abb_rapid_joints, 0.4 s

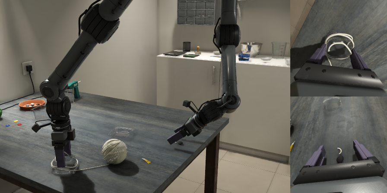R joints 0 1 -117 35 62 -34 -108, 177 -37 33, 76 12 -64, 16 -99 0, 88. L joints 36 21 -66 20 -42 -14 -77, 437 361 38, 0 0 -100, 52 -85 0, 76. Torso joints 698. Base. Camera -388 1091 592, 51 -81 -29, -85 -53 -2
T_ROB_R: MoveAbsJ [0.4,1.2,-117.3,34.9,61.6,-33.8,-108.4], vmax, fine, tool0;
T_ROB_R: g_MoveTo 88.0;
T_ROB_L: MoveAbsJ [36.0,20.9,-66.0,20.3,-42.3,-13.6,-76.5], vmax, fine, tool0;
T_ROB_L: g_MoveTo 75.7;
Set_torso [697.6];
Set_base [0.0,0.0,0.0];

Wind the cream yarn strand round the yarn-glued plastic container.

T_ROB_R: MoveAbsJ [0.3,1.2,-117.3,34.9,61.6,-33.8,-108.4], vmax, fine, tool0;
T_ROB_L: MoveAbsJ [32.8,19.6,-52.9,23.7,-41.2,-24.1,-49.0], vmax, fine, tool0;
T_ROB_L: g_MoveTo 73.2;
